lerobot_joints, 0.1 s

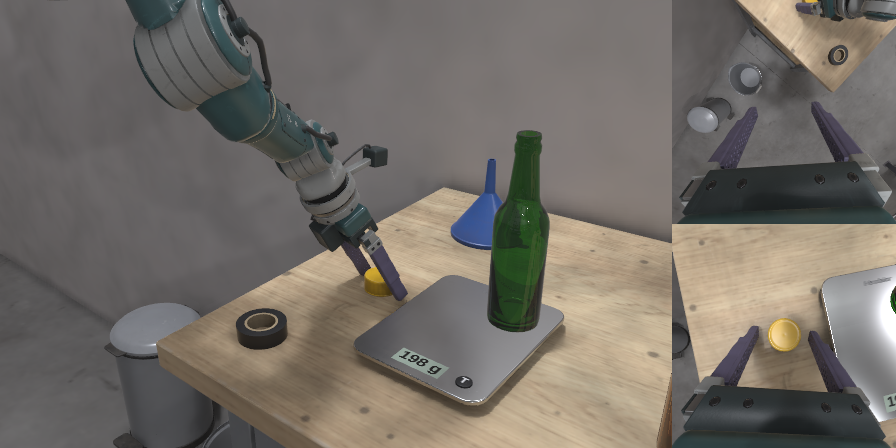R joints 2 29 -33 69 3 -37 -125, 317 -290 17, 45 -13 -88, -29 -96 0, 74. L joints 65 13 -84 112 66 -91 -128, 237 -29 273, 0 -15 -99, -71 -70 11, 80. Torso joints 854. Camera -292 -763 446, 68 61 -41, 66 -75 -4
{"right_j1.pos": 1.6, "right_j2.pos": 29.1, "right_j3.pos": -33.4, "right_j4.pos": 68.7, "right_j5.pos": 3.3, "right_j6.pos": -36.7, "right_j7.pos": -125.3, "right_grip.pos": 92, "left_j1.pos": 64.6, "left_j2.pos": 12.8, "left_j3.pos": -84.1, "left_j4.pos": 112.4, "left_j5.pos": 65.9, "left_j6.pos": -90.5, "left_j7.pos": -128.5, "left_grip.pos": 100, "t1.pos": 853.8}

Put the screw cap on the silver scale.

{"right_j1.pos": 1.6, "right_j2.pos": 29.1, "right_j3.pos": -33.4, "right_j4.pos": 68.7, "right_j5.pos": 3.3, "right_j6.pos": -36.7, "right_j7.pos": -125.3, "right_grip.pos": 42, "left_j1.pos": 64.6, "left_j2.pos": 12.8, "left_j3.pos": -84.1, "left_j4.pos": 112.4, "left_j5.pos": 65.8, "left_j6.pos": -90.5, "left_j7.pos": -128.5, "left_grip.pos": 100, "t1.pos": 853.8}
